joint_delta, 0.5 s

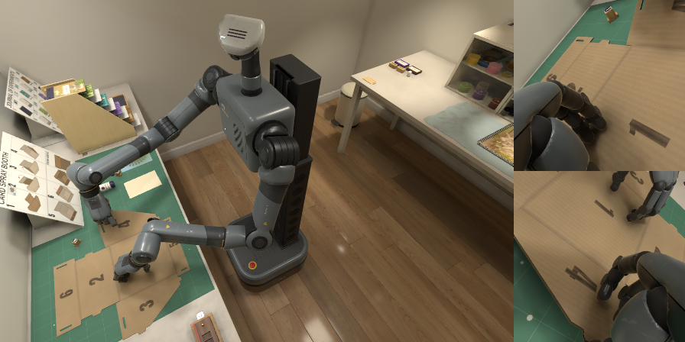R joints 49 17 -29 64 54 -87 -56, 645 -97 858, 3 -28 -96, 5 96 -28, 26, tips 17 18 107, 27 76 109, 6 44 75, -13 41 66. L joints 18 19 -21 95 23 -68 3, 607 155 819, -1 1 -100, -91 41 2, 53, tips 17 -13 124, 27 -85 125, 6 -80 124, -16 -81 121. Torso joints 669. Base. Camera 380 702 1786, -29 -59 -75, -89 46 -2

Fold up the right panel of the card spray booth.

R445517618469639552359502t500498501i500500500m500500500r500500500 L508498494474502494499501t500500500i499505501m500494502r500500500 B500500500
